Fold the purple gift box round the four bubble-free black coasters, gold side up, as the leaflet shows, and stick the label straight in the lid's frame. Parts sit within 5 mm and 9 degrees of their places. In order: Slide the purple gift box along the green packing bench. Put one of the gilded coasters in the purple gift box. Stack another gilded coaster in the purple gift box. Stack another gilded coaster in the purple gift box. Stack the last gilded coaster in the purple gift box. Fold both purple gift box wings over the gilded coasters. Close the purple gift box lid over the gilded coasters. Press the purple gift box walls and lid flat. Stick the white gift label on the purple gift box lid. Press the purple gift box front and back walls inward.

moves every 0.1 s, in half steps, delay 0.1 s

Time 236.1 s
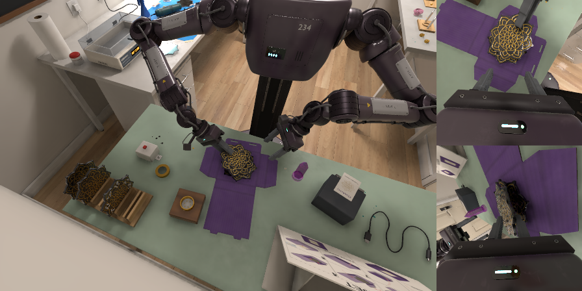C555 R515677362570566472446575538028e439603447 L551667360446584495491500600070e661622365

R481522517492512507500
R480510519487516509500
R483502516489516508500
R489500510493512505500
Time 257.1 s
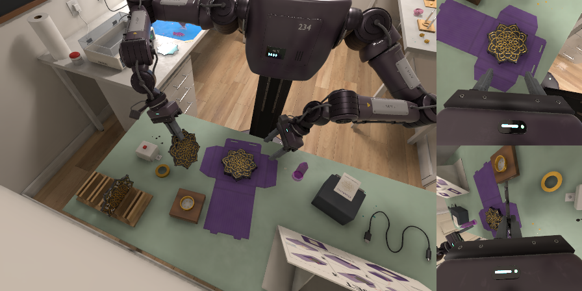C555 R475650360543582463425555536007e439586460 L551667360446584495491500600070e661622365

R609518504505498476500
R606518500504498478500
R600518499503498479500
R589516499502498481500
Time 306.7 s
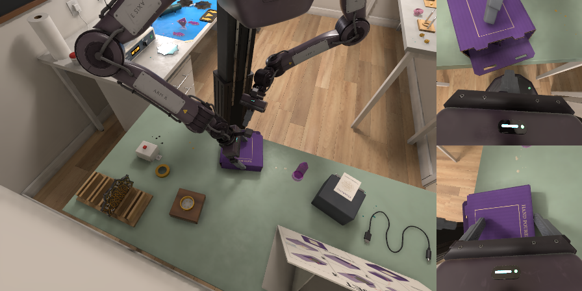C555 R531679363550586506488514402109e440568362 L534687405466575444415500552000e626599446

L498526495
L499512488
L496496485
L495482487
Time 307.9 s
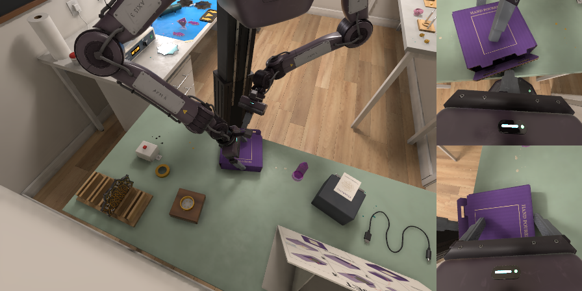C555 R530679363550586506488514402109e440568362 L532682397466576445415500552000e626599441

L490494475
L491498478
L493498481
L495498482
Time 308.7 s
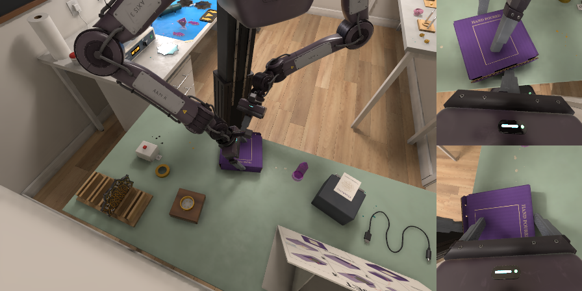C555 R530679362550586506488513402108e440568362 L530681391466576445415500553000e626599439

L502494519
L502492528
L506496529
L504498520
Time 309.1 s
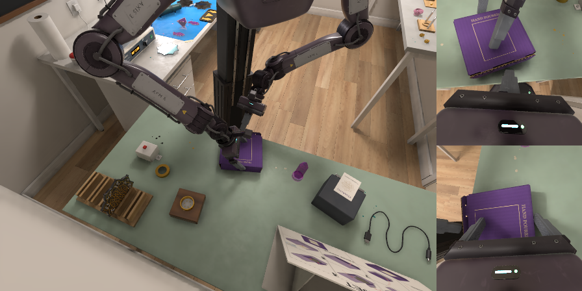C555 R530679362550586506488513402109e440568362 L530680395466576444415500553000e626599440

hold
hold
hold
R498494495496500503500 L503488504
R494480488494504504500 L506474505500498500500
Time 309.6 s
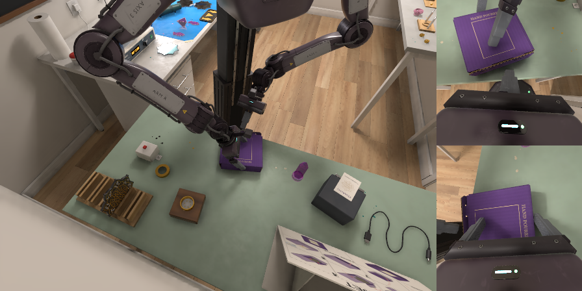C555 R530679363550586505488513402109e440568362 L531679396466575444415500552000e627599441

R487458489495510502500 L522462500504490502500
R479448501497516501460 L536456495505484503500
R480464506496526500460 L534468485504484502500
R480486506496536500460 L526488477502488501500
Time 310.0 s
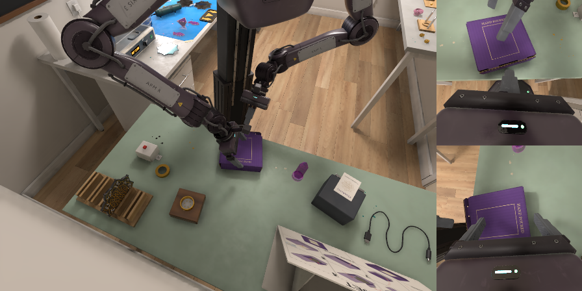C555 R527672361549587500481511402108e436561362 L535672396468576444412498547000e631597442

R479496507498538499500 L521498475502490501500
R479502507498538499460 L518500471502492501500
R479504507496538498460 L518502471502492501500
R479502507496538498460 L520502472502490501500
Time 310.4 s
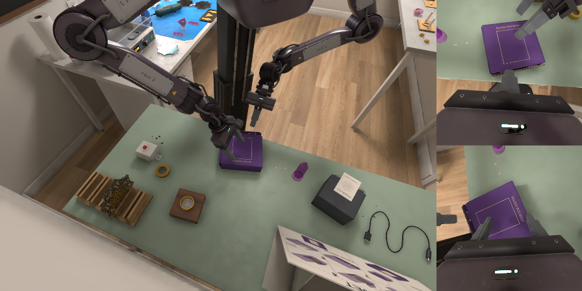C555 R522670362547587485454509411068e433559365 L540670390472577443408496539000e634595442

R478502509496538498460 L519502474504490502500
R478502509496538500460 L519502474504492502500
R476502508497538501460 L520502472502492501500
R476502508498538499462 L517502473502492501500
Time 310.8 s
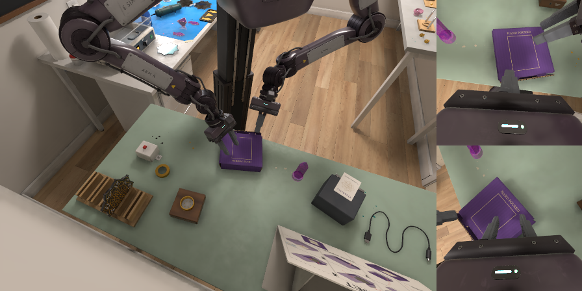C555 R517671363541586470431508428038e432562369 L544671383476578443406495533000e635594442

R476504508496538498500 L517502473502492501500
R476504508496538500500 L517502473502490501500
R475502510497538501500 L517500473502490501500
R477502511498536499500 L517500473504492502500
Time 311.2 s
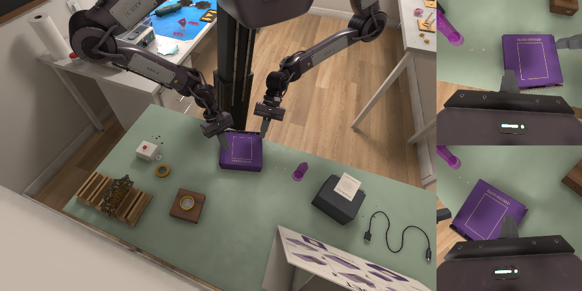C555 R512672365531585458413507451000e432566374 L548672377479579443404494526000e635594441

R475502510496538500500 L520502472504492502500
R475502510496538500500 L520502472502492501500
R477502511498538499500 L519500474502492501500
R475502510497538501500 L517500473502490501500
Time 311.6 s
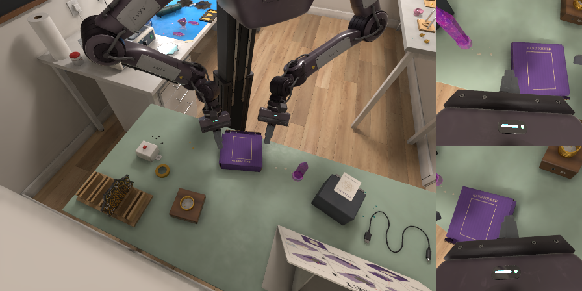C555 R506672367518584449403507478000e434572381 L553672370482580443402492520000e635594440

R477502511497534501500 L517502475502492501500
R480502510498530499500 L514502480502494501500
R483502507498524499500 L511500486502494501500
R491500505497516501500 L507500490
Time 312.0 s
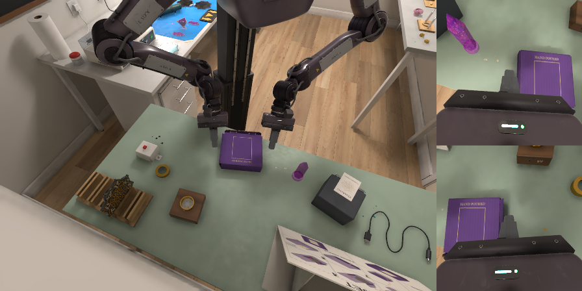C555 R501673368504584445400508504000e436577387 L556673364485581443401491513000e635594440

R496500505 L504500495500498500500
hold
hold
hold
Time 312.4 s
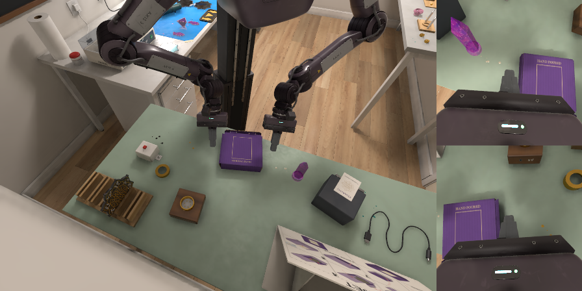C555 R499673369500583444401507511000e437579389 L557673363486581444401491511000e635594439

hold
R505520503501500498500 L498520504
R508540502504500497500 L494540504
R510540503 L489540504
R510528503503500499500 L489528504500498500500
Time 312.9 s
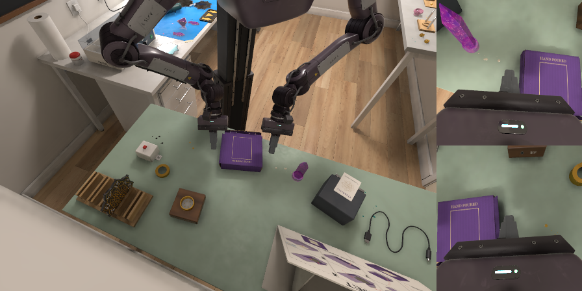C555 R500679369501584446401508511000e438580389 L556678363486581444401491511000e632595439

R515512501 L485514504
R522502500 L481504507
R524498501 L480500506
R522498500 L478498505
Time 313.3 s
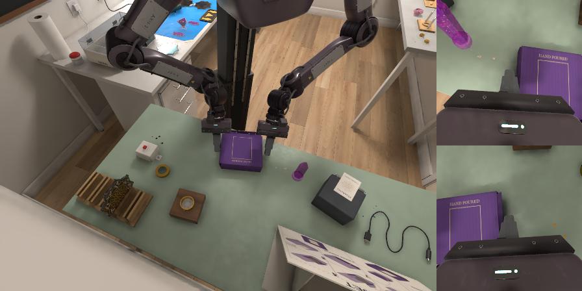C555 R504682369501584446401508511000e440583390 L552682363487582444401491511000e629597438

R522500500 L480498506
R521500499 L482498505
R515500501 L485500504
hold
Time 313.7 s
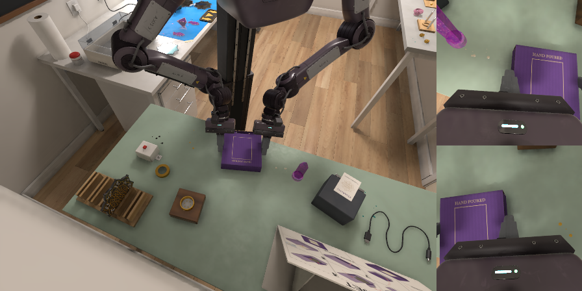C555 R507682368500584446401507512000e443585391 L549681364488582443401492510000e626598436

hold
R509500500500498496500 L492498503
R495496502 L506496501
R480490506 L522488500
R477468507 L525466499
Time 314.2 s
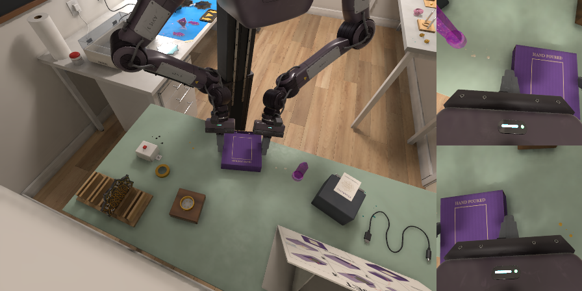C555 R506681368501585447401509511000e442585391 L550681364487582444401491511000e626598437

R487446505 L513446500
R496438505 L505440503
R499442502 L503442504
R499456502 L501456503
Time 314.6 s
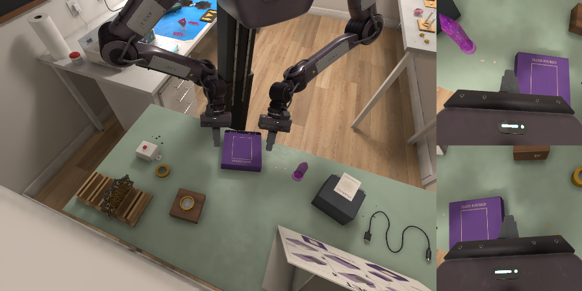C555 R503671369502585447401509511000e437579389 L553671363487581444401491511000e633595438

R499472502 L502472501
R499486502 L500486500
hold
L499498502
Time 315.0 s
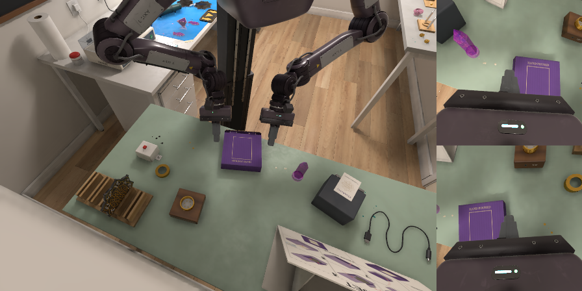C555 R503665369502585447401509511000e436577388 L553664363487582444401491511000e635594438

R501500503
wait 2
B499500498
B492499489
B480498472
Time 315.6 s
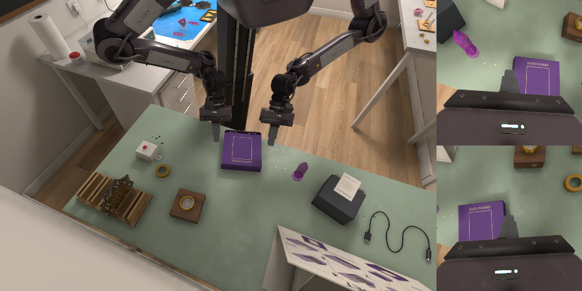C555 R503665369502585447401509511000e435577389 L553664363487582444401491511000e635594438

B468498456
B462499447
B462498447
B469498457
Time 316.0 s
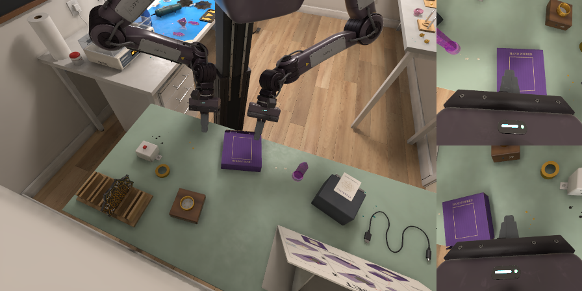C555 R489665384495585447403509523000e424577412 L538664372480582446403491523000e628594437

B482499475
hold
L510504489
hold
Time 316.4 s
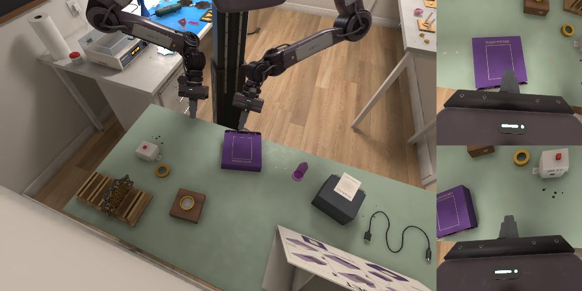C555 R479665398491584447405510531000e418577430 L527664382475581447405492531000e623594437

hold
hold
hold
hold
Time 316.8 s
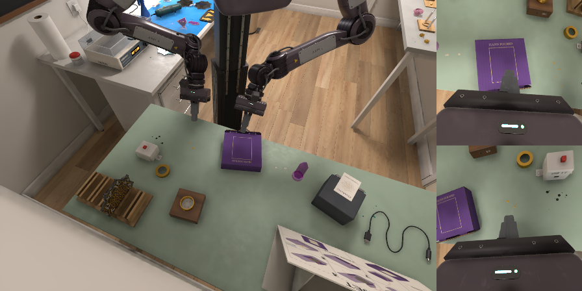C555 R480665395491585447405509531000e418577429 L528664380475582448405491531000e623594437

hold
hold
hold
L527498495498494508524
